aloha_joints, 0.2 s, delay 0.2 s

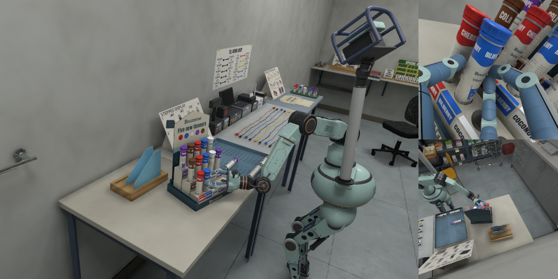R joints -63 64 79 -141 67 -115, 449 641 112, 89 46 0, 46 -89 -1, 23, tips 0 -41 147, 8 4 147, -7 6 147. Torso joints 278. Base. Camera -80 1707 853, 41 -81 -41, -86 -49 11
[-1.096, 1.120, 1.380, -2.469, 1.165, -2.005, 0.16, 0.000, -0.041, 0.147, 0.008, 0.004, 0.147, -0.007, 0.006, 0.147, 0.278, 0.000, 0.000, 0.000]

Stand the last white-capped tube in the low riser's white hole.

[-1.098, 1.107, 1.422, -2.480, 1.198, -1.990, 0.15, 0.000, -0.040, 0.147, 0.007, 0.003, 0.146, -0.007, 0.004, 0.147, 0.278, 0.000, 0.000, 0.000]
